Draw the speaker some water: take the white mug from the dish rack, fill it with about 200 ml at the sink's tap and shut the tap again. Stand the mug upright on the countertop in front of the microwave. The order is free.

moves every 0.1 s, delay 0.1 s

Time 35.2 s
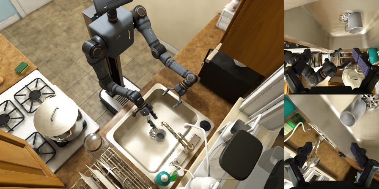C562 R521787349560556443511565575101e431791429 L545792391435562455557501418106e528759478

R504464498482489507500
R506461497482489507500
R507458496481489507500
R509457496481489507500
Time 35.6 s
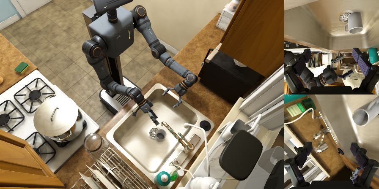C562 R523775348563549440496580560100e434790427 L545792390435562455557501418106e528759478

R510454495481489507500
R510454495482490507500
R509456495483490507500
R509459495484491507500
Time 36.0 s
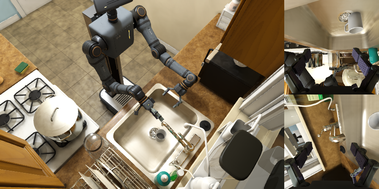C562 R527760346567541438482590541101e439787422 L545792391435562455557501418106e528759478

R508464496486491506500
R506469497488493505500
R504479499492495503500
hold
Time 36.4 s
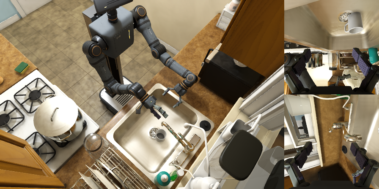C562 R529749344570537438473593525101e443784417 L545792390435562455557501418106e528759478

R500496501
hold
hold
R506503495500500499460
